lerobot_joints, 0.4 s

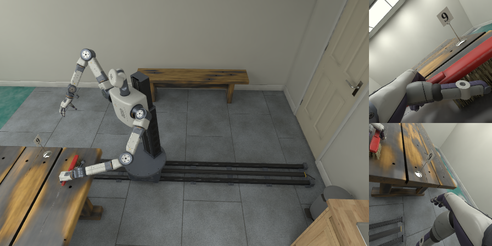R joints 8 142 -45 129 -30 5 154, 372 -459 171, 0 0 -100, 100 0 0, 96, tips 15 -12 123, 21 106 124, 4 106 125, -13 107 122, -28 104 102. L joints 57 20 -60 60 87 -31 -36, 728 25 16, 27 -32 -91, -58 70 -42, 21, tips 113 7 64, 19 -30 97, 5 -28 81, -7 -24 78, -18 -29 79. Torso joints 560. Base. Camera 790 1315 1523, -52 -48 -71, -67 74 -1
{"right_j1.pos": 7.8, "right_j2.pos": 141.9, "right_j3.pos": -44.6, "right_j4.pos": 129.4, "right_j5.pos": -30.1, "right_j6.pos": 4.7, "right_j7.pos": 154.2, "right_grip.pos": 100, "right_thumb_x.pos": 14.9, "right_thumb_y.pos": -12.0, "right_thumb_z.pos": 123.1, "right_index_x.pos": 21.1, "right_index_y.pos": 105.6, "right_index_z.pos": 124.2, "right_middle_x.pos": 3.9, "right_middle_y.pos": 106.3, "right_middle_z.pos": 125.3, "right_ring_x.pos": -12.6, "right_ring_y.pos": 106.7, "right_ring_z.pos": 121.6, "right_little_x.pos": -28.1, "right_little_y.pos": 104.4, "right_little_z.pos": 102.2, "left_j1.pos": 56.9, "left_j2.pos": 20.5, "left_j3.pos": -60.4, "left_j4.pos": 60.4, "left_j5.pos": 87.0, "left_j6.pos": -30.9, "left_j7.pos": -36.4, "left_grip.pos": 21, "left_thumb_x.pos": 113.1, "left_thumb_y.pos": 6.8, "left_thumb_z.pos": 64.3, "left_index_x.pos": 19.2, "left_index_y.pos": -29.7, "left_index_z.pos": 96.6, "left_middle_x.pos": 5.1, "left_middle_y.pos": -27.9, "left_middle_z.pos": 81.4, "left_ring_x.pos": -7.3, "left_ring_y.pos": -23.9, "left_ring_z.pos": 77.6, "left_little_x.pos": -17.7, "left_little_y.pos": -28.6, "left_little_z.pos": 79.4, "t1.pos": 560.1, "forward.pos": 0.0, "left.pos": 0.0, "turn_left.pos": 0.0}

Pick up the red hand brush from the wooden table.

{"right_j1.pos": 7.9, "right_j2.pos": 141.9, "right_j3.pos": -44.7, "right_j4.pos": 129.4, "right_j5.pos": -30.2, "right_j6.pos": 4.7, "right_j7.pos": 154.1, "right_grip.pos": 100, "right_thumb_x.pos": 14.9, "right_thumb_y.pos": -12.0, "right_thumb_z.pos": 123.1, "right_index_x.pos": 21.1, "right_index_y.pos": 105.6, "right_index_z.pos": 124.3, "right_middle_x.pos": 3.9, "right_middle_y.pos": 106.3, "right_middle_z.pos": 125.3, "right_ring_x.pos": -12.6, "right_ring_y.pos": 106.7, "right_ring_z.pos": 121.6, "right_little_x.pos": -28.1, "right_little_y.pos": 104.3, "right_little_z.pos": 102.2, "left_j1.pos": 60.8, "left_j2.pos": 22.7, "left_j3.pos": -61.0, "left_j4.pos": 65.5, "left_j5.pos": 83.1, "left_j6.pos": -34.0, "left_j7.pos": -27.7, "left_grip.pos": 22, "left_thumb_x.pos": 112.8, "left_thumb_y.pos": 6.6, "left_thumb_z.pos": 64.5, "left_index_x.pos": 18.5, "left_index_y.pos": -29.2, "left_index_z.pos": 90.9, "left_middle_x.pos": 6.1, "left_middle_y.pos": -30.6, "left_middle_z.pos": 76.1, "left_ring_x.pos": -8.6, "left_ring_y.pos": -26.5, "left_ring_z.pos": 72.2, "left_little_x.pos": -13.7, "left_little_y.pos": -27.6, "left_little_z.pos": 72.5, "t1.pos": 560.2, "forward.pos": 0.1, "left.pos": -0.1, "turn_left.pos": 0.0}
